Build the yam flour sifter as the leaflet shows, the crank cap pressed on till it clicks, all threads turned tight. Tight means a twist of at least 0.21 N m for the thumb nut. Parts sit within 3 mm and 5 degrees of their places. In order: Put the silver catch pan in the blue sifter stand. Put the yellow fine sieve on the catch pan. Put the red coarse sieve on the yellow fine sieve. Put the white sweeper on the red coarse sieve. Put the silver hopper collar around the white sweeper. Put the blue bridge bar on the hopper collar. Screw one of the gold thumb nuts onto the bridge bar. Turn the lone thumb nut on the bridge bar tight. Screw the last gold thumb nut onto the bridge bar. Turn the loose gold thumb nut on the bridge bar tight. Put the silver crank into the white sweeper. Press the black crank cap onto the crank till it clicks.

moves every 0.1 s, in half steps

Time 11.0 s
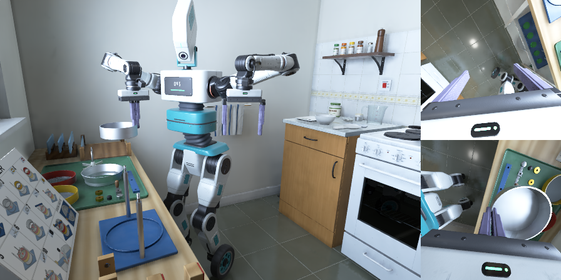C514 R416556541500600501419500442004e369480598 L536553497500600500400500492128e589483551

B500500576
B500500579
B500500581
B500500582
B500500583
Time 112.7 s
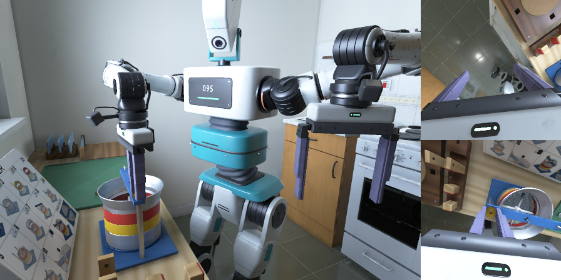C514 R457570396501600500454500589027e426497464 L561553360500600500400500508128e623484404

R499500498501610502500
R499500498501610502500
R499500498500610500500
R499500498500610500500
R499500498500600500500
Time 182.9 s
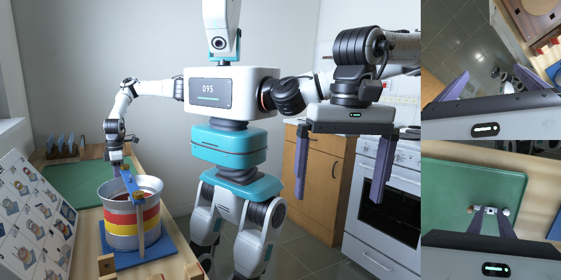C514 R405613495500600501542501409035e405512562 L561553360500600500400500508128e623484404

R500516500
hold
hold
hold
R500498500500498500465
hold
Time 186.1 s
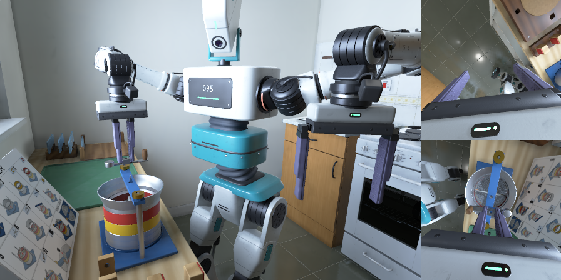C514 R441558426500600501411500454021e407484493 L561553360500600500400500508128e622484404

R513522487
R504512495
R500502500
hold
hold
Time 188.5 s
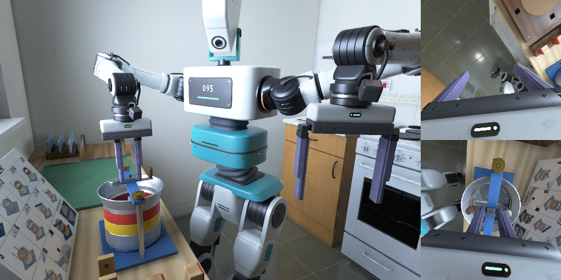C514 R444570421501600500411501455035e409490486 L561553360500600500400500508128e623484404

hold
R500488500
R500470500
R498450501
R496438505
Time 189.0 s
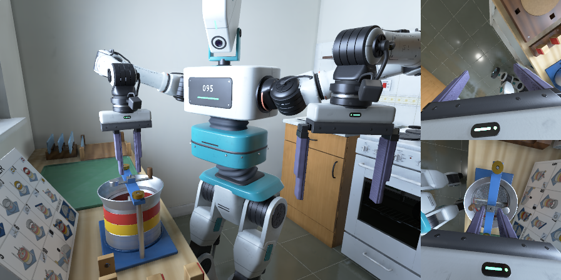C514 R444564421500600500411500455035e409487487 L561553360500600500400500508128e623484404

R483452525
R462482552
R446504573e465500580
R438514583500500500500e467504591
R438516583
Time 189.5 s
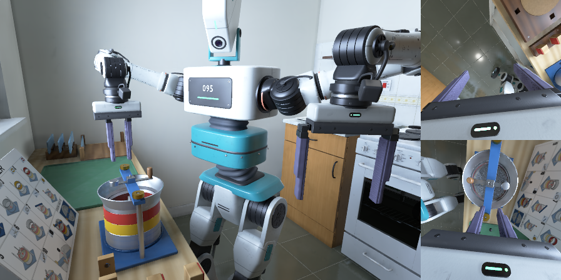C514 R432560438500600499411500455035e402485505 L561553360500600500400500508128e623484404

R440516582
R441526579
R445542574
R449558567
R457570560
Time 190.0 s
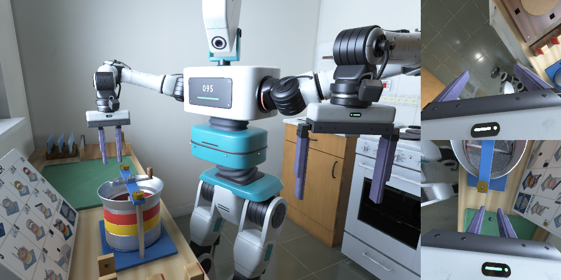C514 R418569457501600499411500455035e397493529 L561553360500600500400500508128e623484404

R459576556501498502500e500532557
R460578553
R460578553
R461580555
R460578553
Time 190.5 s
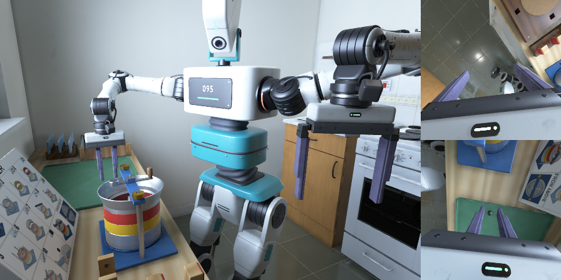C514 R407591472500600500411500454035e398504544 L561553360500600500400500508128e623484404

R462576552
R467566546
R476548534
R486528518
R493510507
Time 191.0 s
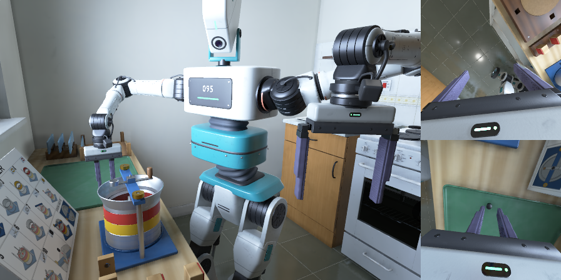C514 R399606482500600500411500454035e400509551 L561553360500600500400500508128e623484404

hold
hold
hold
R507520500
R513538502e497504483
R510546501
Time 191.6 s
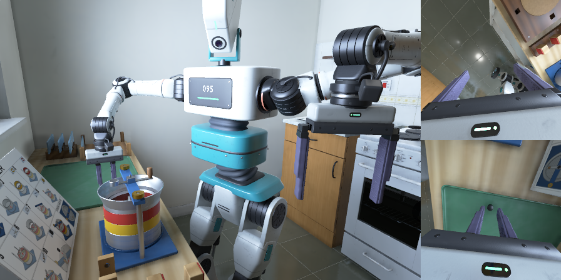C514 R400610482500600500411500454035e400510550 L561553360500600500400500508128e623484404

R502542499
R500526500
R500508500
hold
hold
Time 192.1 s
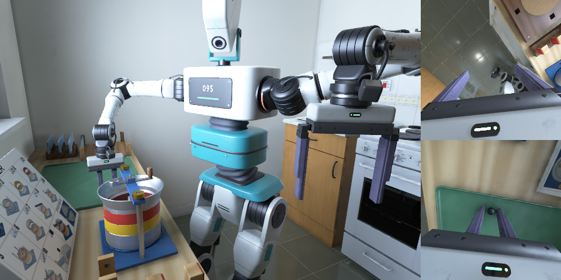C514 R401616482500600500411500454035e399512548 L561553360500600500400500508128e623484404

R500500500500500500465
hold
hold
hold
hold
hold
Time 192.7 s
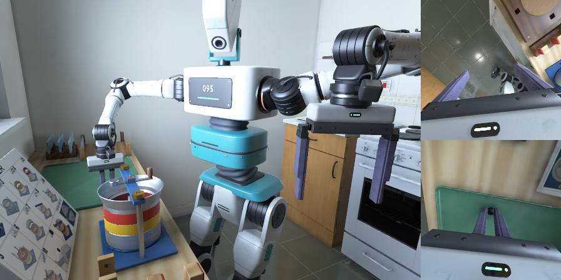C514 R401616482500600500411500454018e399512548 L561553360500600500400500508128e623484404

R502488499
R504470495
R509450485
R519438474
R528430462
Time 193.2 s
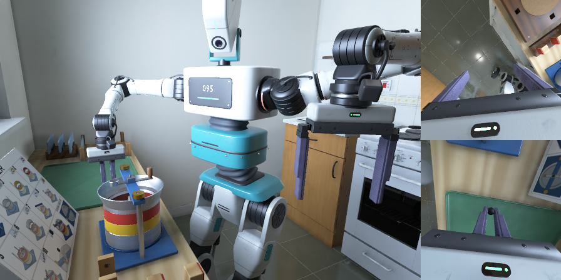C514 R404604478500600499411499454018e399509548 L561553360500600500400500508128e623484404

R533422451
R537416446e490462454
R539414445
R540414447
R540416447
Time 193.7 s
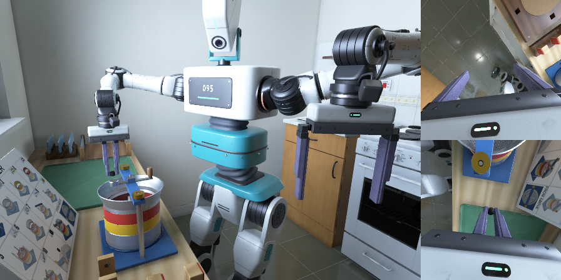C514 R413584465499600500411499454018e397500537 L561553360500600500400500508128e623484404

R541418444
R541420441e505454436
R546432434e509456426
R552448425e513462414
R558462419e519470406
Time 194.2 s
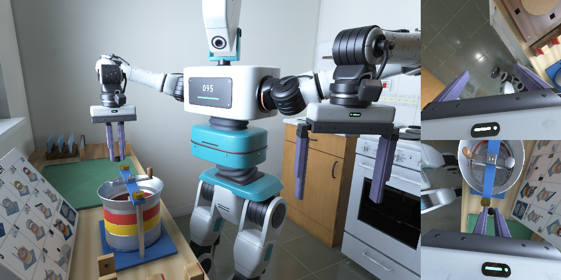C514 R425564448500600500411500454018e399489517 L561553360500600500400500508128e622483404

R561472415e525476404
R562478417e530482408
R557482420e533486413
R545498437
R529518459
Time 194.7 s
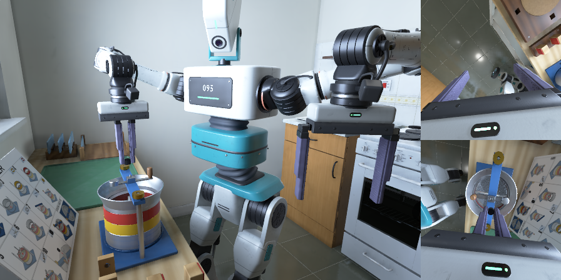C514 R442560426500600501411500454018e407484493 L561553360500600500400500508128e623483404

R513522480
R503512493
hold
hold
R500500500
R502502496
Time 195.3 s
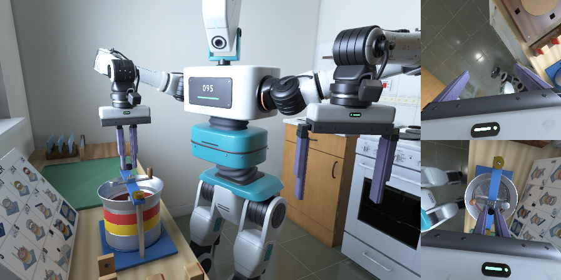C514 R443562424500600500411500454018e408485490 L561553360500600500400500508128e623483404

R507506489
R509512485
R506514487
R503514493
R501514497
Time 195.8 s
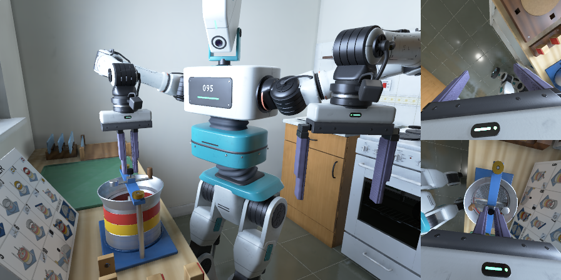C514 R444565421500600500411500454018e409487487 L561553360500600500400500508128e623483404

R500516500
R500516500
R500514500
R500518500
R500520500
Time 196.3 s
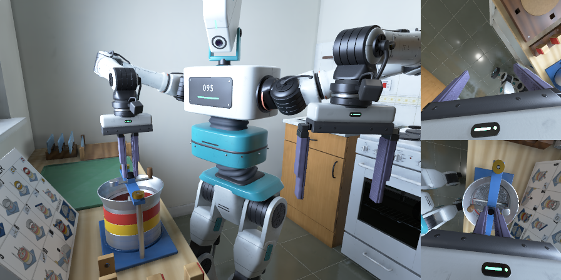C514 R444567421500600500411499454018e409488487 L561553361500600500400500508128e623483404

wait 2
R500510500
R500502500
R500494500
R500486500
R500486500
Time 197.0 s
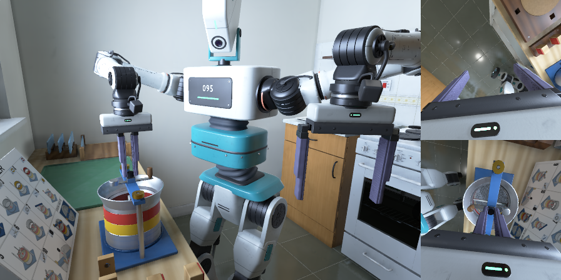C514 R444566421500600500411500454018e409488487 L561553360500600500400500508128e623484404

hold
hold
hold
R500508500
R500514500
R501512502
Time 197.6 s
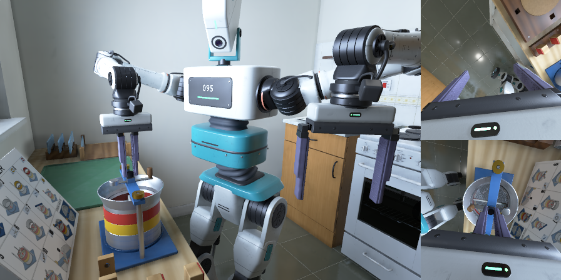C514 R444567421500600500411500454018e409488487 L561553360500600500400500508128e623483404

hold
hold
hold
R500502500502500499528
hold
hold
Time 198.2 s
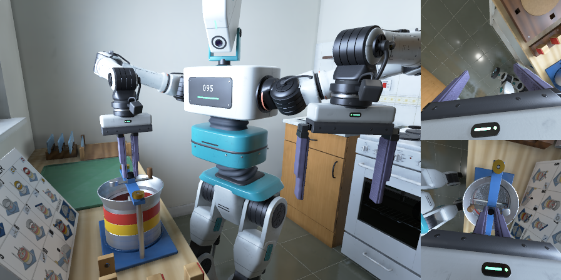C514 R444567421500600500411500454018e409488487 L561553360500600500400500508128e623483404

hold
hold
hold
R500488500
R500468500
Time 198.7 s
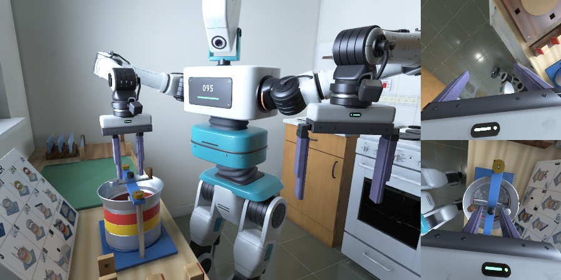C514 R444567421500600500411500454046e409488487 L561553360500600500400500508128e623483404

R494450506
R486438518
R470440540e488468550
R454456562
R442468574
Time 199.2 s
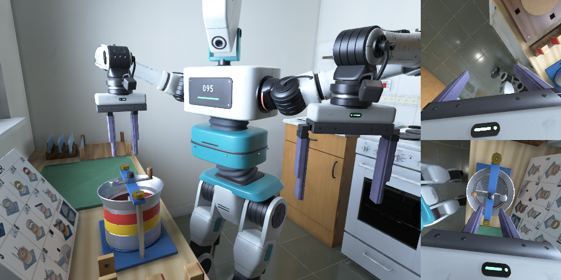C514 R438552429500600500411500454046e406482498 L561553360500600500400500508128e623484404

R440474577500500500500
R449480567
R462486549
R477490528
hold
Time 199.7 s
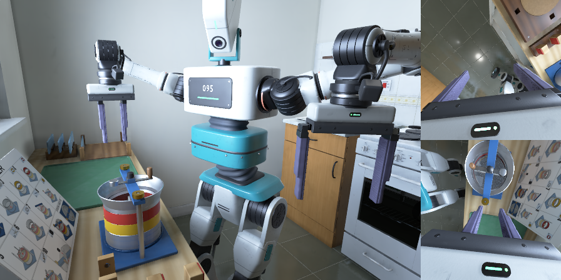C514 R426547445500600499411500454046e401483516 L561553360500600500400500508128e623484404

R498500501
hold
hold
hold
hold
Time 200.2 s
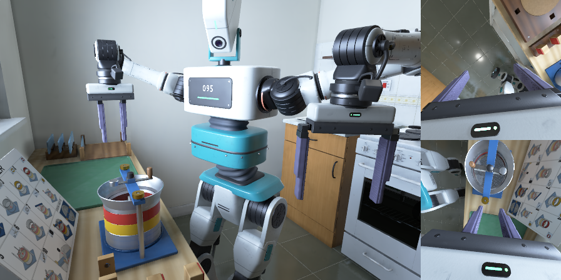C514 R426547445500600500411500454046e401483516 L561553360500600500400500508128e623484404

hold
hold
hold
hold
hold
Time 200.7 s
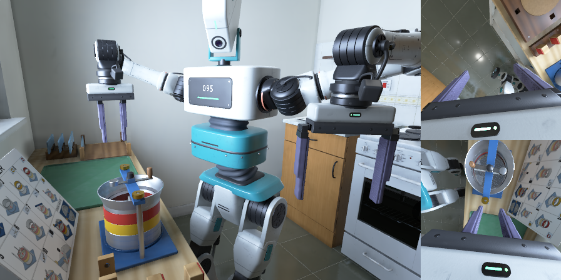C514 R426547445500600500411500454046e401483516 L561553360500600500400500508128e623484404

done
